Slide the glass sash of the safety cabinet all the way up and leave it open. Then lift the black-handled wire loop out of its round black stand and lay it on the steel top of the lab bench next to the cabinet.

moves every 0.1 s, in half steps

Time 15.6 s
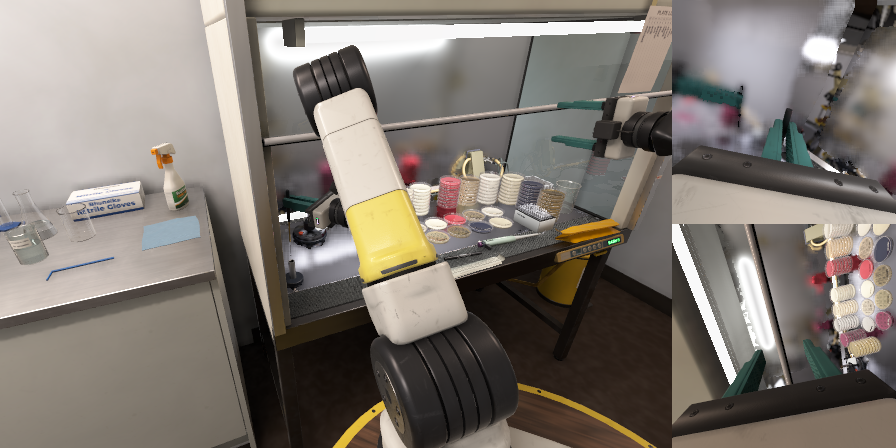C528 R625546451465510593503599490061e630495313 L466595464416505554554490584008e500518385

hold
hold
hold
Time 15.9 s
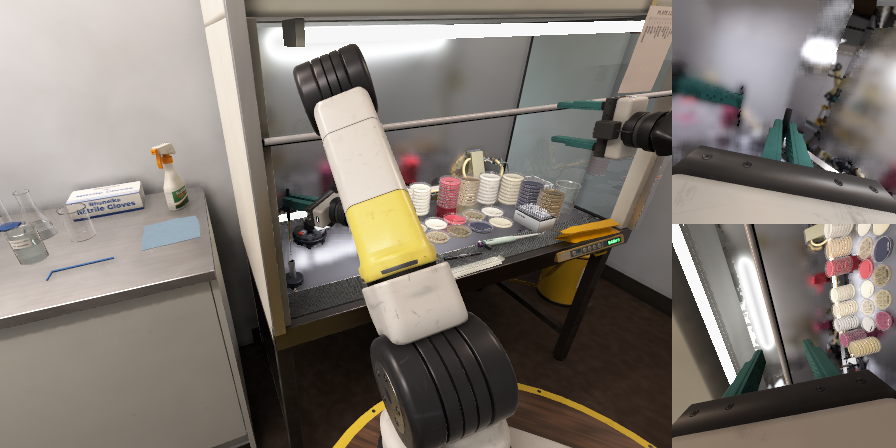C528 R625546451465510593503599490061e630495313 L466595464416505554554490584008e501517385

L505496491494500497500
L508492481485502494500
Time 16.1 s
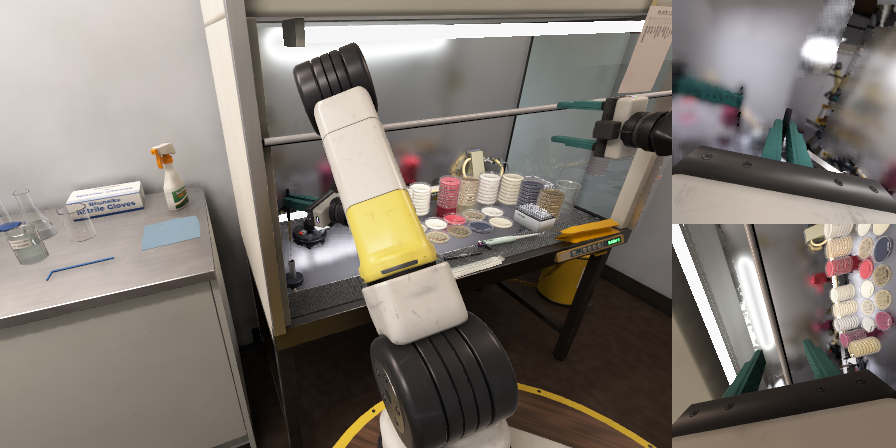C528 R625546451465510593504599490061e630495313 L467595464416507554554491584008e501516384

L511488473477504491500
L516488466473506491500
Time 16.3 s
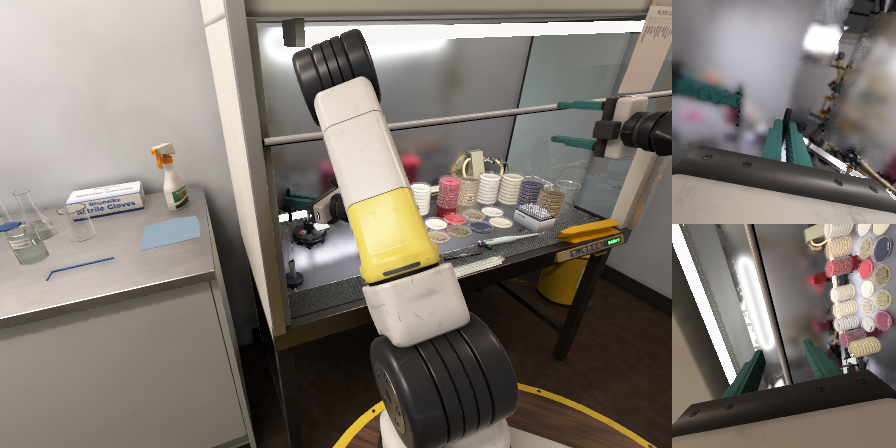C528 R625546451465510593504599490061e630495313 L468594461418514555555497584008e501512379

L519488458469506490500
L522486452465506488500
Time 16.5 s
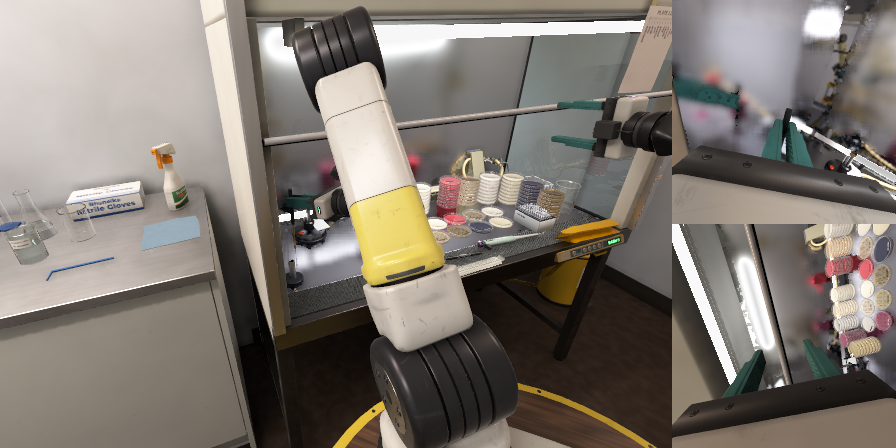C528 R625546451465510593503599490061e630495313 L470593457420524555557505582008e502506372

L524484446465506486500
L523484440465506488500
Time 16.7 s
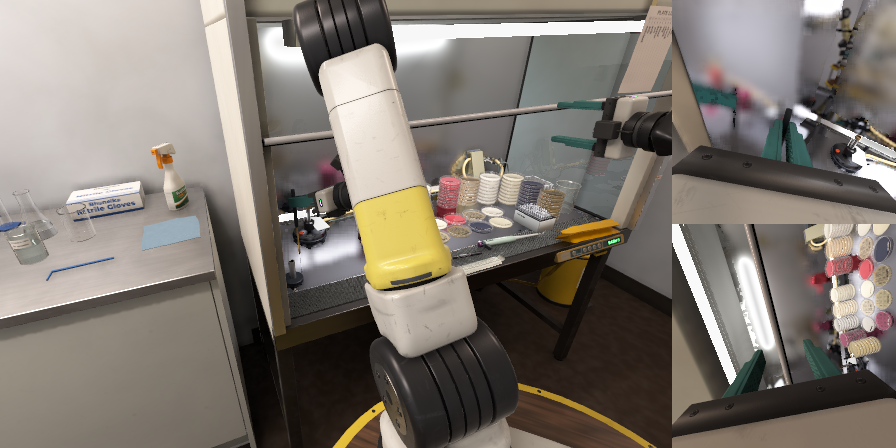C528 R625546451465510593503599490061e630495313 L472591451422535553560513579008e504499363

L523482436465506488500
L526480434465504488500
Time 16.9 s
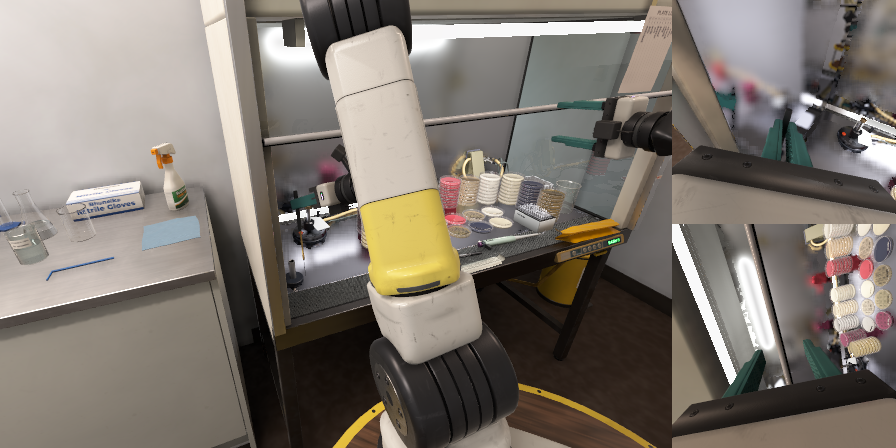C528 R625546451465510593503599490061e630495313 L475589444426545549562521575008e507494353

L524484432465506486500
L522488432466508484500
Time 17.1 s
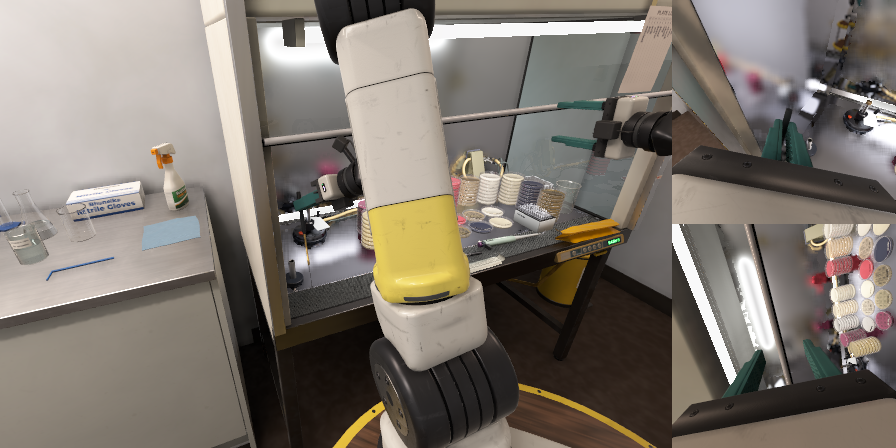C528 R625546451465510593503599490061e630495313 L478588437429555544565527571008e510490344

L520494432468508484500
L518500434468510482500
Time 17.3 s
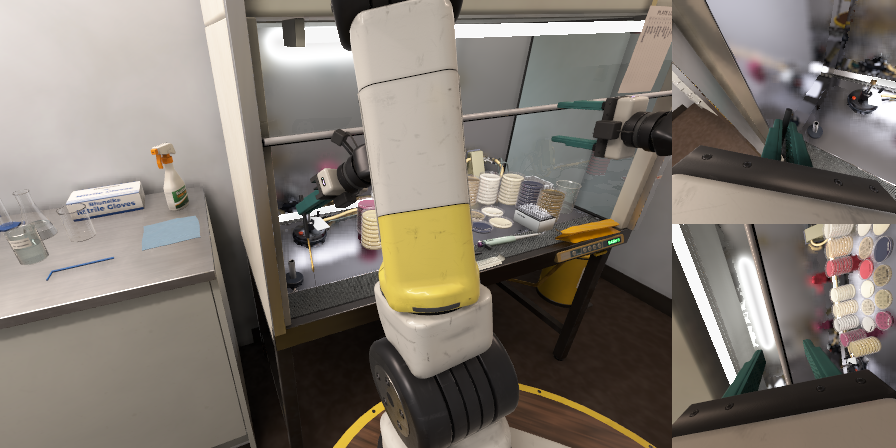C528 R625546451465510593503599490061e630495313 L480587429434564539570532565008e512488335

L515508437470510479500
L513514439472510477500
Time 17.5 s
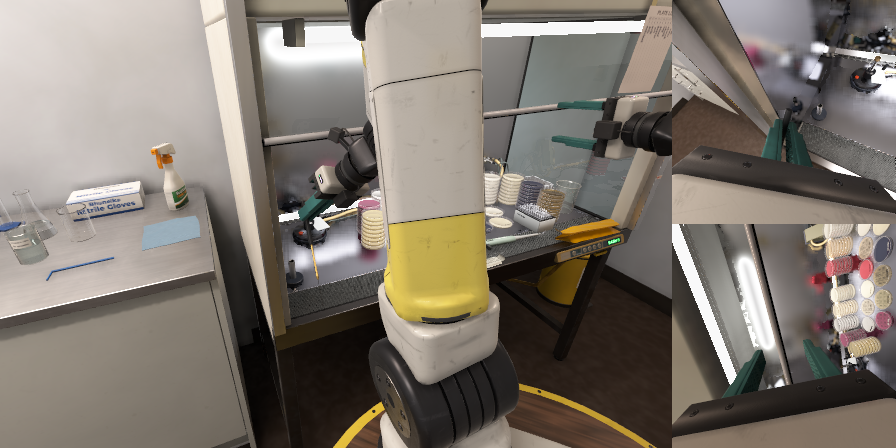C528 R625546451465510593503599490061e630495313 L482588423441573534575533558008e515486328

L510522443475512475500
L508526447477514473500
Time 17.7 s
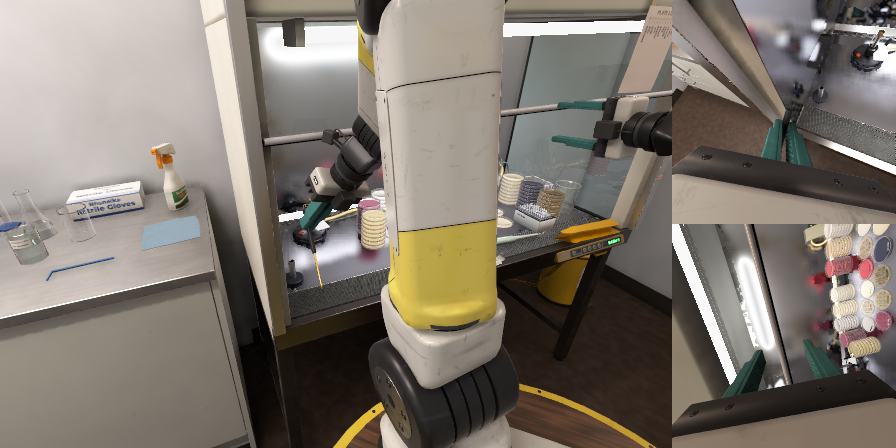C528 R625546451465510593503599490061e630495313 L483590416450581529580531551008e516486323

L506528448477514471500
L504530450479514471500
